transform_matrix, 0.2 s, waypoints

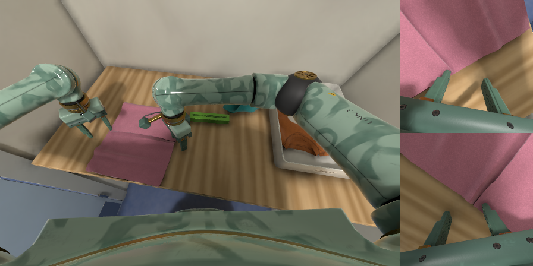R 398 66 25, -13 1 -99, 83 55 -10, 58. L 451 367 26, -13 4 -99, -55 83 11, 58. Base. Camera 163 -2 485, 50 -2 -87, -3 -100 0
right matrix: -0.540 0.832 -0.127 0.398 0.838 0.546 0.012 0.066 0.080 -0.100 -0.992 0.025; gripper: 0.058
left matrix: -0.826 -0.547 -0.134 0.451 -0.556 0.830 0.039 0.367 0.090 0.107 -0.990 0.026; gripper: 0.058
base: 0.000 0.000 0.000

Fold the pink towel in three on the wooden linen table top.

right matrix: -0.540 0.832 -0.128 0.395 0.838 0.546 0.012 0.067 0.080 -0.101 -0.992 0.032
left matrix: -0.826 -0.547 -0.135 0.448 -0.556 0.830 0.039 0.367 0.090 0.107 -0.990 0.031
